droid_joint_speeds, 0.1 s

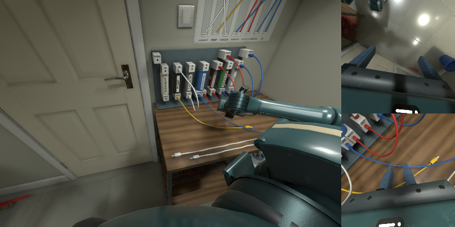R joints 98 109 -107 132 -147 81 90, 327 -559 108, 38 -64 -67, -87 -50 -1, 26. L joints 149 89 -123 125 -74 110 -142, 301 378 210, 0 0 -100, 1 100 0, 110. Torso joints 319. Base. Head -34 38. Camera 101 -48 460, 65 -44 -61, -56 -83 0

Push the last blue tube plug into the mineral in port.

[0.07, 0.42, -0.09, 0.15, -0.09, 0.34, 0.28, 0.76, -0.01, 0.00, -0.01, 0.00, -0.01, -0.01, 0.00, 0.00, 0.004, 0.000, 0.000, 0.00, 0.00, 0.00]
